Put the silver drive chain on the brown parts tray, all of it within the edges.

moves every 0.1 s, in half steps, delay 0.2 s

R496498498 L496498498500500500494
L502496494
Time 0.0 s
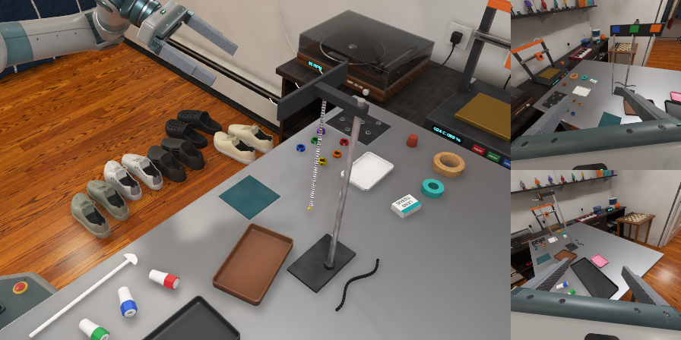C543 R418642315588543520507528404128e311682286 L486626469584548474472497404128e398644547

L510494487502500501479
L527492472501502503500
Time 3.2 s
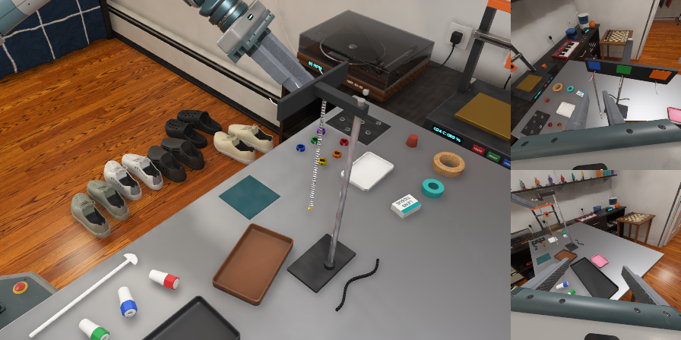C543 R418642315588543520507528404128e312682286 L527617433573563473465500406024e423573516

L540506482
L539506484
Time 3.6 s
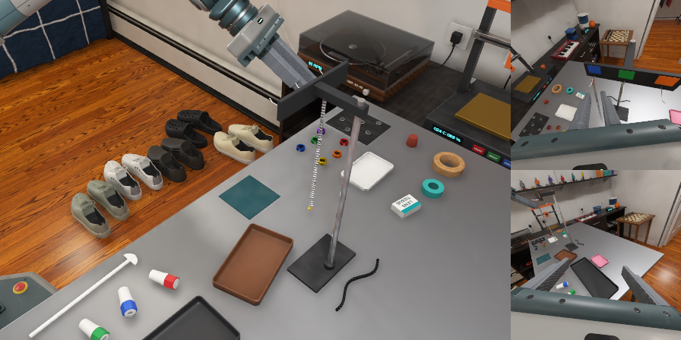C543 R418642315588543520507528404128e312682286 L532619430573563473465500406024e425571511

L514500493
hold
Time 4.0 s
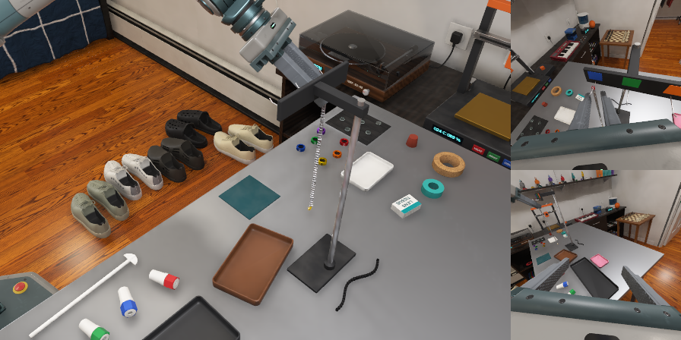C543 R418642315588543520507528404128e312682286 L536620429573563473465500406024e427571508

hold
hold
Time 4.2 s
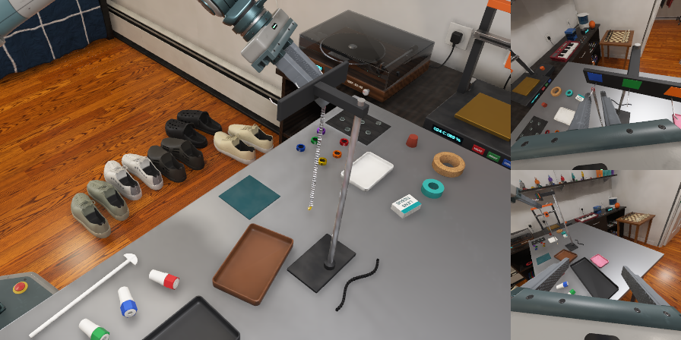C543 R418642315588543520507528404128e312682286 L536620429573563473465500406019e427571508

hold
hold
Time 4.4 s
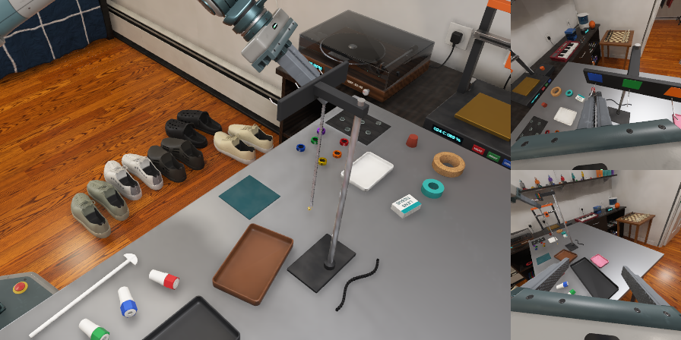C543 R418642315588543520507528404128e312682286 L537620429573563473465500406005e427571507

hold
hold
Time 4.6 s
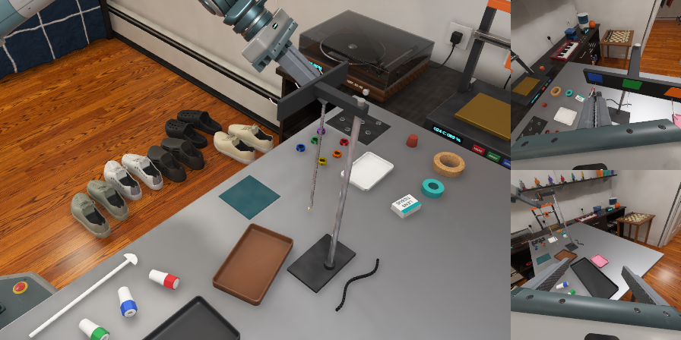C543 R418642315588543520507528404128e312682286 L537620429573563473465500406005e427571507

L491496505
L487494510501498498500
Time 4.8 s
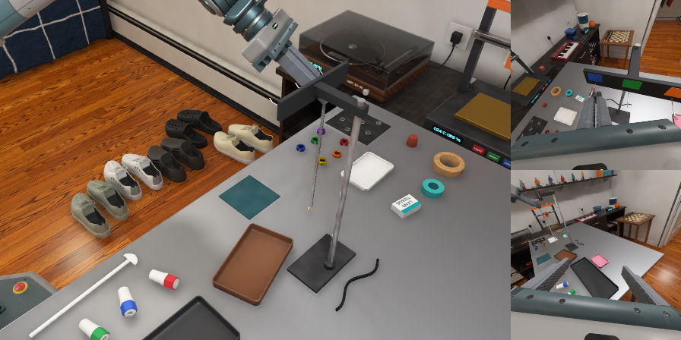C543 R418642315588543520507528404128e312682286 L537620429573563473465500406005e427571507

L481490516
L476484521
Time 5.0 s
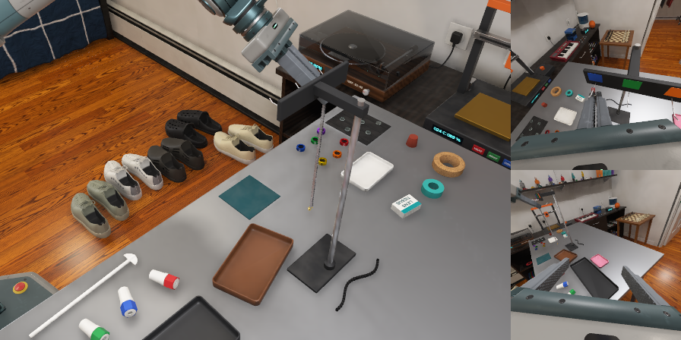C543 R418642315588543520507528404128e312682286 L536620429573563473465500406005e427571508

L474480522
L473476524
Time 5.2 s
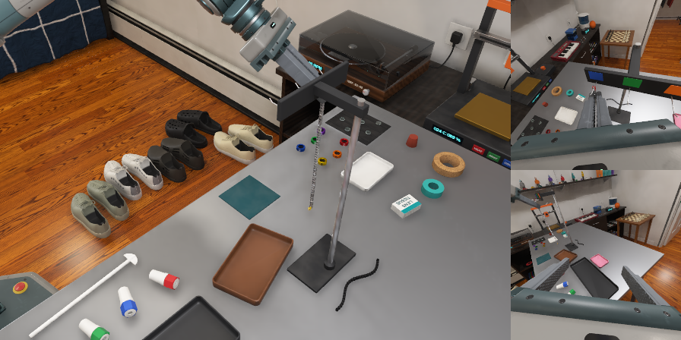C543 R418642315588543520507528404128e312682286 L535619431573563474466500406005e426571510

L470474525e488510530
L468474526e487512531
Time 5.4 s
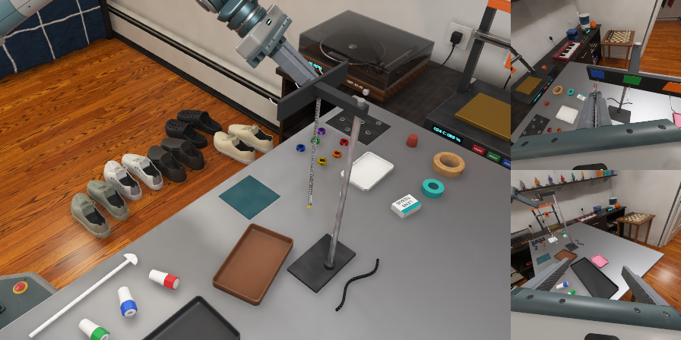C543 R418642315588543520507528404128e312682286 L533618432573563474466500406005e424571512

L463474528e485510533
L458478524501500503500
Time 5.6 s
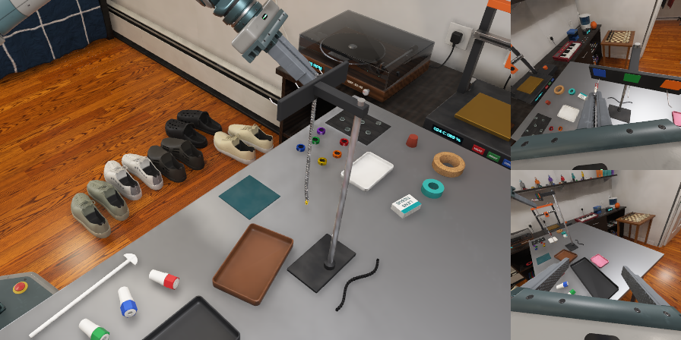C543 R418642315588543520507528404128e312682286 L531616434573563474466500406005e423572515

L450488501
L442496474
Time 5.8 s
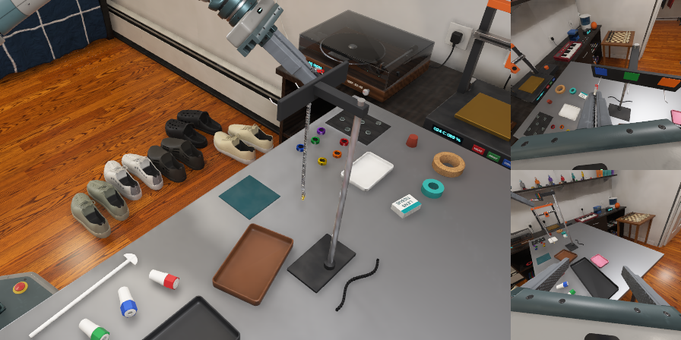C543 R418642315588543520507528404128e312682286 L529614436573563474466500406005e422573518

L439506447503500503500
L439510432
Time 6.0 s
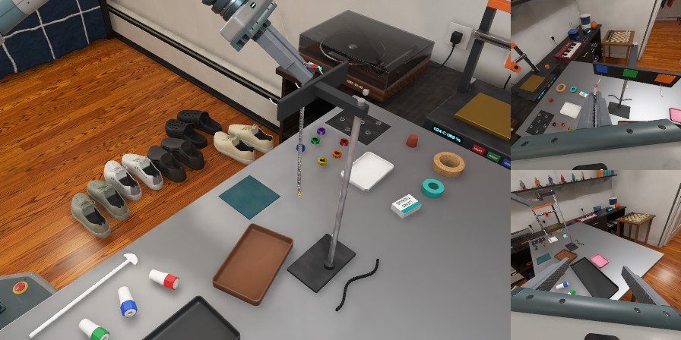C543 R418642315588543520507528404128e312682286 L524614436573563474466500406005e421572519

L440514424502502505500
L444518421e515474452
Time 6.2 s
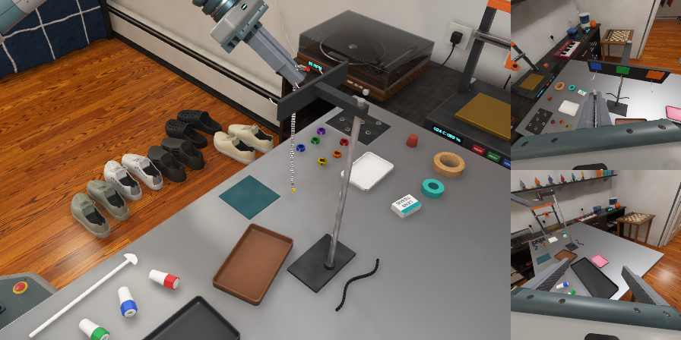C543 R418642315588543520507528404128e312682286 L520614431572564475466501406005e421570517

L446522420e519476449
L449524423501500503500e519478447
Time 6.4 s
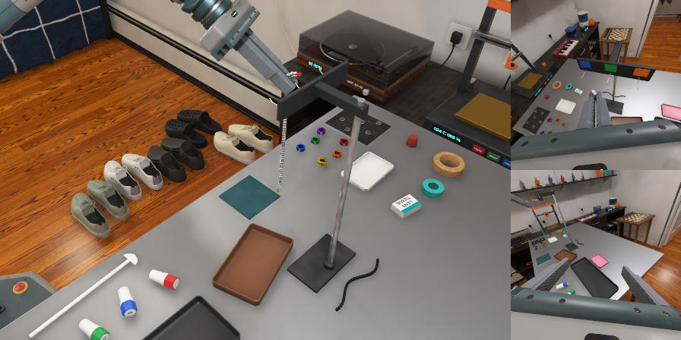C543 R418642315588543520507528404128e312682286 L517615427572565475466501406005e421568514

L453524429501500503500
L458524440
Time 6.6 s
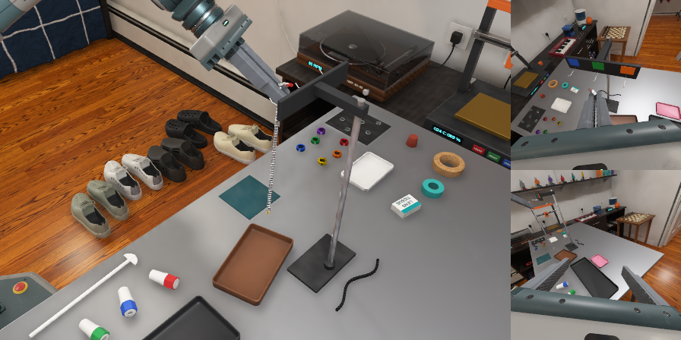C543 R418642315588543520507528404128e312682286 L513617420571566474466501406005e423566510

L467518454499502502500
L475516470
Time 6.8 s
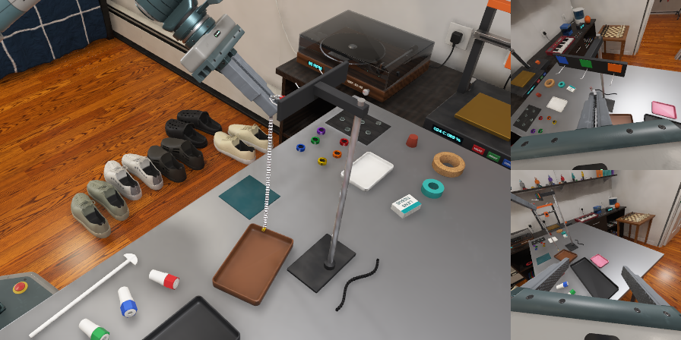C543 R418642315588543520507528404128e312682286 L510619415571566475466501406005e424564507

hold
hold
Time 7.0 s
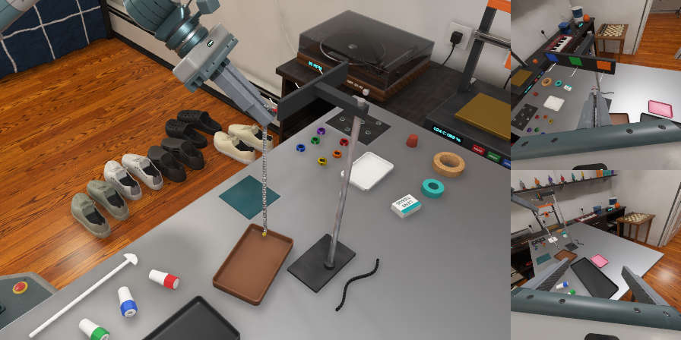C543 R418642315588543520507528404128e312682286 L508621411570567475466501406005e425564505

L494498498
hold
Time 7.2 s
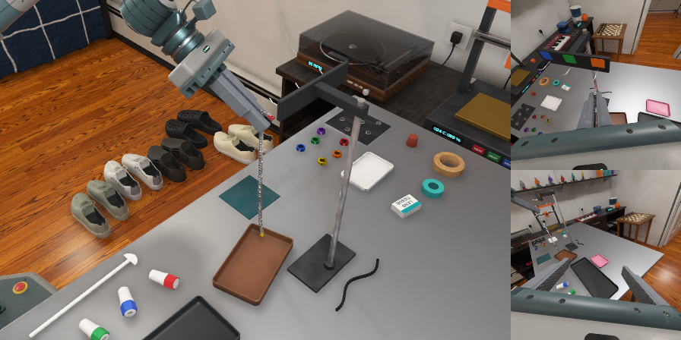C543 R418642315588543520507528404128e312682286 L507622410570567474465500406005e425564504

hold
hold
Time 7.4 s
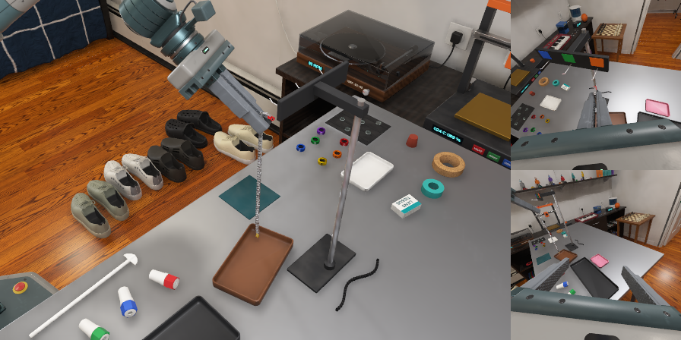C543 R418642315588543520507528404128e312682286 L507622410570567474465500406005e425564504

hold
hold
